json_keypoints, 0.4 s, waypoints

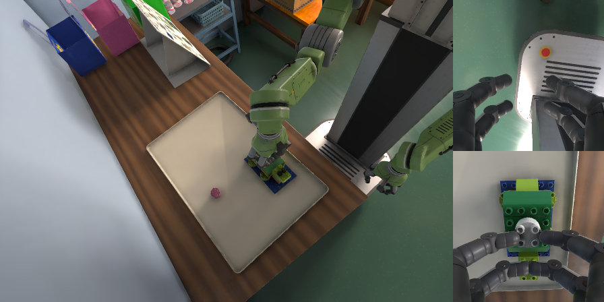R 439 -77 861, 0 0 -100, -100 3 0, 20, tips 18 -16 130, 18 20 132, -18 6 127, -18 -6 127. L 125 192 559, 0 0 -100, 11 -99 0, 40, tips 18 28 146, 18 -28 146, -18 -28 146, -18 28 146. Base. Camera 640 134 1516, -16 -43 -89, -76 62 -17
{"right": {"points": [439.3, -77.4, 981.0, 459.5, -78.0, 861.0, 419.1, -76.6, 861.0], "thumb": [18.1, -16.5, 130.3], "index": [18.4, 20.0, 131.8], "middle": [-18.4, 6.1, 127.1], "ring": [-18.4, -6.5, 127.3]}, "left": {"points": [124.8, 192.5, 679.2, 128.0, 162.7, 559.3, 121.4, 221.9, 559.2], "thumb": [18.4, 27.9, 146.2], "index": [18.4, -27.7, 146.4], "middle": [-18.4, -27.7, 146.4], "ring": [-18.4, 27.7, 146.4]}, "base": [0.0, 0.0, 0.000]}

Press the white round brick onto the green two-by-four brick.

{"right": {"points": [438.2, -72.9, 976.1, 453.5, -76.1, 856.4, 427.9, -75.0, 855.9], "thumb": [18.2, -8.3, 125.3], "index": [18.4, 7.2, 125.9], "middle": [-18.4, 2.6, 125.3], "ring": [-18.4, -2.6, 125.2]}, "left": {"points": [124.7, 192.4, 679.3, 127.9, 162.3, 559.3, 121.2, 222.1, 559.2], "thumb": [18.4, 28.2, 146.2], "index": [18.4, -28.2, 146.4], "middle": [-18.4, -28.2, 146.4], "ring": [-18.4, 28.2, 146.4]}}
